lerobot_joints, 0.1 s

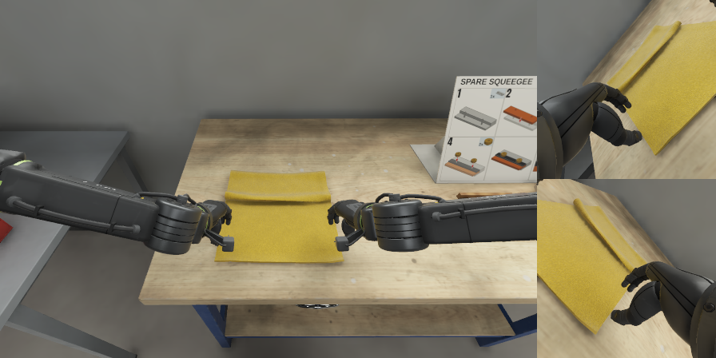R joints 103 56 -126 136 34 -59 88, 432 -161 943, 3 1 -100, 98 20 3, 42, tips 13 12 104, 20 66 105, 5 67 105, -8 33 56, -18 32 50. L joints 103 43 -125 135 35 -64 99, 431 107 944, 3 -1 -100, -98 19 -3, 42, tips 12 -12 105, 20 -66 105, 6 -67 105, -9 -33 55, -18 -33 50. Torso joints 748. Base. Head 0 46. Camera 134 0 1419, 70 0 -72, 0 -100 0
{"right_j1.pos": 102.9, "right_j2.pos": 56.4, "right_j3.pos": -125.6, "right_j4.pos": 136.2, "right_j5.pos": 33.9, "right_j6.pos": -59.5, "right_j7.pos": 88.4, "right_grip.pos": 52, "right_thumb_x.pos": 12.6, "right_thumb_y.pos": 12.0, "right_thumb_z.pos": 104.3, "right_index_x.pos": 20.3, "right_index_y.pos": 66.2, "right_index_z.pos": 105.2, "right_middle_x.pos": 5.1, "right_middle_y.pos": 66.5, "right_middle_z.pos": 104.9, "right_ring_x.pos": -8.2, "right_ring_y.pos": 33.3, "right_ring_z.pos": 55.9, "right_little_x.pos": -17.6, "right_little_y.pos": 32.5, "right_little_z.pos": 50.0, "left_j1.pos": 103.2, "left_j2.pos": 43.0, "left_j3.pos": -124.9, "left_j4.pos": 134.6, "left_j5.pos": 35.2, "left_j6.pos": -64.5, "left_j7.pos": 99.2, "left_grip.pos": 52, "left_thumb_x.pos": 12.5, "left_thumb_y.pos": -12.2, "left_thumb_z.pos": 104.6, "left_index_x.pos": 20.1, "left_index_y.pos": -66.4, "left_index_z.pos": 105.0, "left_middle_x.pos": 5.5, "left_middle_y.pos": -66.7, "left_middle_z.pos": 105.4, "left_ring_x.pos": -8.5, "left_ring_y.pos": -33.3, "left_ring_z.pos": 55.5, "left_little_x.pos": -17.8, "left_little_y.pos": -33.3, "left_little_z.pos": 49.5, "t1.pos": 747.6, "forward.pos": 0.0, "left.pos": 0.0, "turn_left.pos": 0.0, "pan.pos": -0.1, "tilt.pos": 45.7}

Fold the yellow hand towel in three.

{"right_j1.pos": 102.8, "right_j2.pos": 57.3, "right_j3.pos": -125.9, "right_j4.pos": 137.8, "right_j5.pos": 33.7, "right_j6.pos": -60.0, "right_j7.pos": 88.2, "right_grip.pos": 52, "right_thumb_x.pos": 12.7, "right_thumb_y.pos": 11.7, "right_thumb_z.pos": 104.3, "right_index_x.pos": 20.3, "right_index_y.pos": 66.4, "right_index_z.pos": 105.2, "right_middle_x.pos": 5.1, "right_middle_y.pos": 66.6, "right_middle_z.pos": 104.8, "right_ring_x.pos": -8.2, "right_ring_y.pos": 33.4, "right_ring_z.pos": 55.9, "right_little_x.pos": -17.3, "right_little_y.pos": 32.4, "right_little_z.pos": 49.9, "left_j1.pos": 103.0, "left_j2.pos": 43.2, "left_j3.pos": -125.2, "left_j4.pos": 136.1, "left_j5.pos": 34.8, "left_j6.pos": -65.6, "left_j7.pos": 99.5, "left_grip.pos": 52, "left_thumb_x.pos": 12.6, "left_thumb_y.pos": -11.9, "left_thumb_z.pos": 104.6, "left_index_x.pos": 20.1, "left_index_y.pos": -66.6, "left_index_z.pos": 105.0, "left_middle_x.pos": 5.5, "left_middle_y.pos": -66.8, "left_middle_z.pos": 105.4, "left_ring_x.pos": -8.6, "left_ring_y.pos": -33.4, "left_ring_z.pos": 54.9, "left_little_x.pos": -17.6, "left_little_y.pos": -33.3, "left_little_z.pos": 49.7, "t1.pos": 747.6, "forward.pos": -0.1, "left.pos": 0.0, "turn_left.pos": 0.0, "pan.pos": -0.1, "tilt.pos": 45.7}
